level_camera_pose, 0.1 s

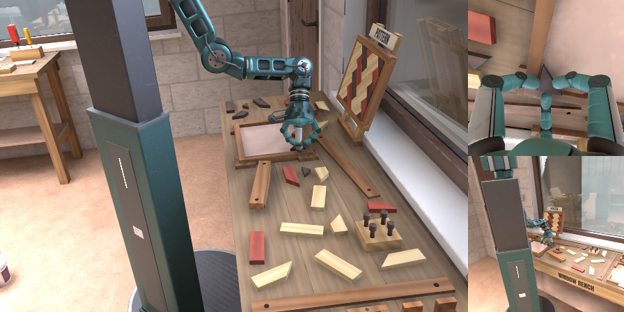R 150 653 1209, 0 100 1, 19 -1 98, 24, tips 0 -20 136, 18 10 136, -17 10 137. Base. Camera 1479, -5 48 88, 100 10 0
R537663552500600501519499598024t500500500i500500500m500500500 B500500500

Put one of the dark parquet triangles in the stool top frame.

R538664552500600501519499598009t500502499i497498499m502499499
